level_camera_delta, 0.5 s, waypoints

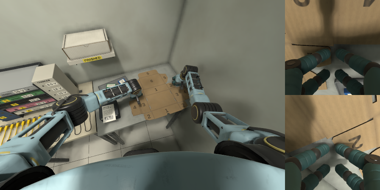R 281 657 539, -6 94 35, -99 -10 11, 7, tips 18 -12 131, 19 11 131, -19 12 131, -19 -12 131. L -50 656 421, -1 93 36, -95 10 -29, 6, tips 18 12 131, 19 -11 130, -19 -11 131, -19 12 131. Base. Head -7 57. Camera 1480, 0 84 54, 100 0 0

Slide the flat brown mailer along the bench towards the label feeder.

R486500455500500500502t500499500i500501501m500500500r500500500 L492501455500500501504t500500500i500496502m500499500r500501500 B500500500
